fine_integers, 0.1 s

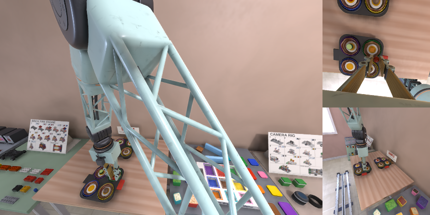R 444 553 942, 1 -1 -100, -3 -100 1, 25. Base. Camera 71 221 1597, 89 11 -44, 12 -99 0
44415,55322,94192,31314,-546,113,2530,0,0,0

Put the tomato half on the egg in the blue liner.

42165,59890,93892,31411,-536,22,2507,-1,3,-1
